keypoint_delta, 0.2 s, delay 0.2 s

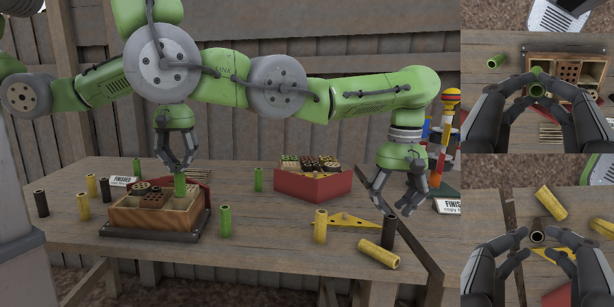R 354 298 563, 0 100 0, -99 0 16, 22, tips 18 -19 147, 18 19 146, -18 19 146, -18 -19 146. L -132 219 650, 0 100 2, -99 0 16, 1, tips 19 7 146, 18 -10 146, -18 -8 146, -18 6 147. Base. Camera 404, -1 29 96, 100 2 0

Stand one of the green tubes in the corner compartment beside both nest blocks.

R500500500504500499496500501t500500500i500500500m500500500r500500500 L499507501504501498495501499t500497499i500503498m500505499r500495498
